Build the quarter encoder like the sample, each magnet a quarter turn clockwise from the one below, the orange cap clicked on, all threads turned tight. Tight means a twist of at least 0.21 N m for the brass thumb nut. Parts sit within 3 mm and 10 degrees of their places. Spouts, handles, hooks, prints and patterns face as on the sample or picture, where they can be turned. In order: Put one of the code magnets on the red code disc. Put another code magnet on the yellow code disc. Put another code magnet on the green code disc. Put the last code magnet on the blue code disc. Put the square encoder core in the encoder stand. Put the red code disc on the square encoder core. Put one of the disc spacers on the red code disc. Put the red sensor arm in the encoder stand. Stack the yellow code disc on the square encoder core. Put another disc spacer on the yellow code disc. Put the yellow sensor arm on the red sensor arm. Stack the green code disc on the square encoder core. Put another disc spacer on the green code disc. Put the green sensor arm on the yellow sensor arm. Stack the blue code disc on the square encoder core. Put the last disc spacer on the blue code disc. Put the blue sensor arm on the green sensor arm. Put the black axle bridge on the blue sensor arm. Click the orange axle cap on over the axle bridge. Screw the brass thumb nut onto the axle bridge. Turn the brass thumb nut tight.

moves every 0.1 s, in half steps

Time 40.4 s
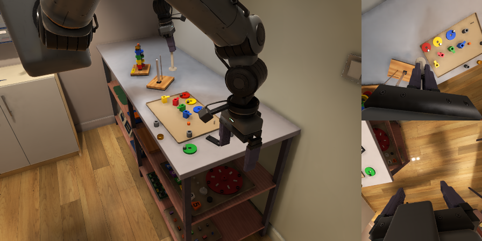C534 R534609368500600500543500410094e482491341 L486608571520598495478499402011e402528590

L454472587500508500500
L454472587500508500500e445484508
L454472587500508500500e453480504
L456472586500508500500e458478502
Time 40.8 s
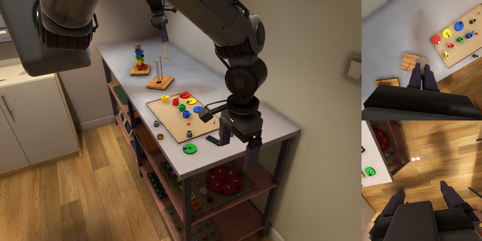C534 R534609368500600500543500410094e482491341 L476601590520598493472499404011e390524592

L458476582502508501500e468478500
L469490561502506501500
L481504536500504500500
L489508515
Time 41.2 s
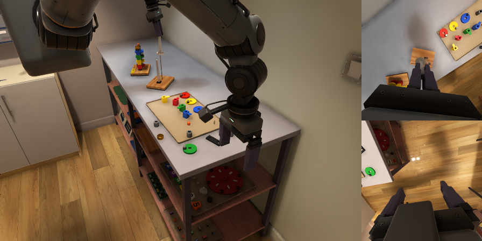C534 R534609368500600500543500410094e482491341 L469599603520598492467499406011e384522592

hold
hold
hold
L502504501
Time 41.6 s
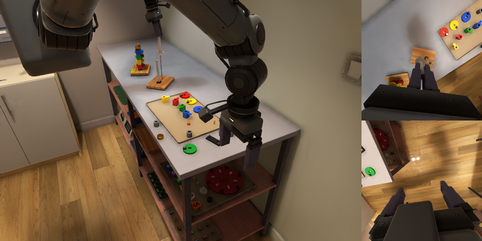C534 R534609368500600500543500410094e482491341 L468599604520598492467499406011e384522592

L501508503502500501500
L499508502
L500508500
L500508500
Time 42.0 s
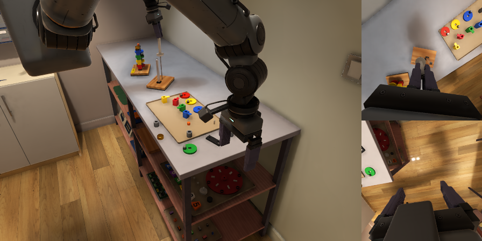C534 R534609368500600500543500410094e482491341 L469601604519598493467500406011e385523592

L500508500
hold
hold
hold
L500518500
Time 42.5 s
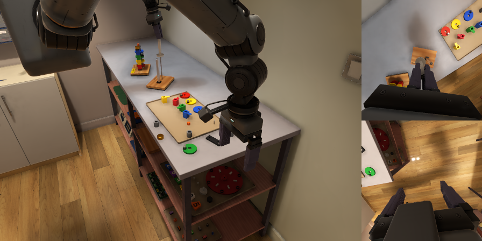C534 R534609368500600500543500410094e482491341 L469602604519598493467500406011e385523592

L500538500
L500556500
L500568500
L500574500
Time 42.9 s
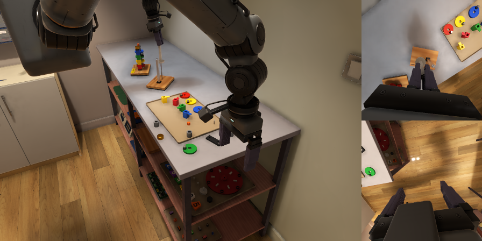C534 R534609368500600500543500410094e482491341 L469614604519598493467500406011e386527593

L500572500
L500570500
L500570500
L500566500
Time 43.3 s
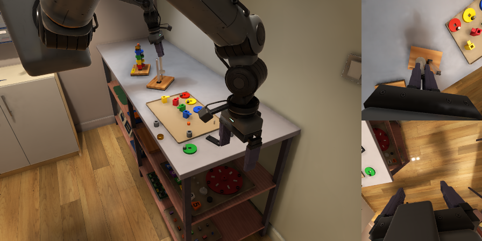C534 R534609368500600500543500410094e482491341 L469630604519598493467499406011e389533593

L500558500e517518500
L500540500e513508499
L500522500500500500510
L499510502
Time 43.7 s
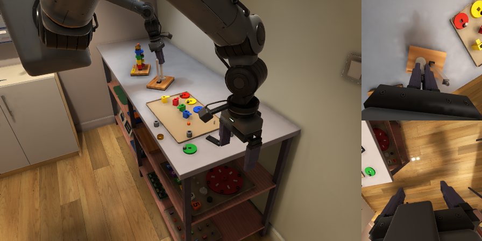C534 R534609368500600500543500410094e482491341 L469639604519598493467500406011e392536592

hold
hold
hold
hold
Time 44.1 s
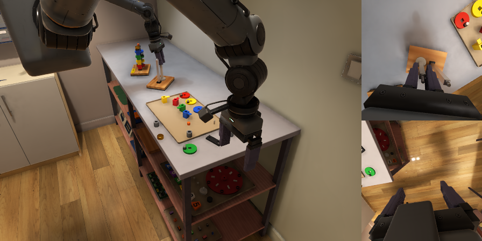C534 R534609368500600500543500410094e482491341 L468640604519598493467500406021e392536592

hold
hold
L501480498
L502458496
L508434490499500497500
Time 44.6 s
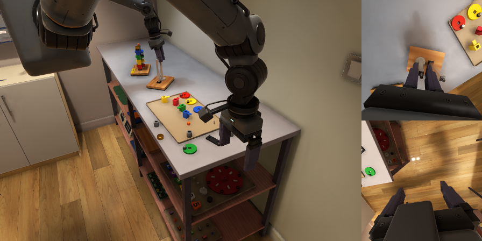C534 R534609368500600500543500410094e482491341 L469633604519598493467500406021e390534593

L519424475498500495540
L538446449496498490540
L554478425495494485540
L561500415494494483540
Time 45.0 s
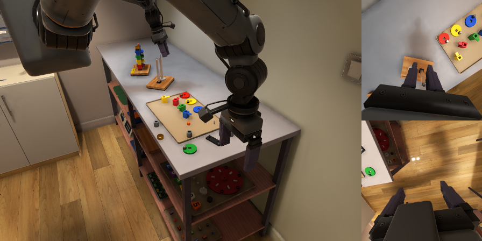C534 R534609368500600500543500410094e482491341 L478624591529595491470500405032e388532593

L563508414492496482540
L563514415494496483527e528510496
L562520417495496481500
L558532422495496481500
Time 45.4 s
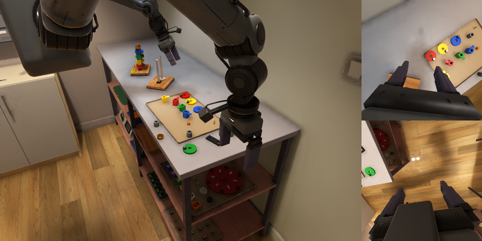C534 R534609368500600500543500410094e482491341 L492628572542590488473500404066e394535592

L552546426496496483500
L547562437497496486500
L538578451496496488500
L524590467497498492500
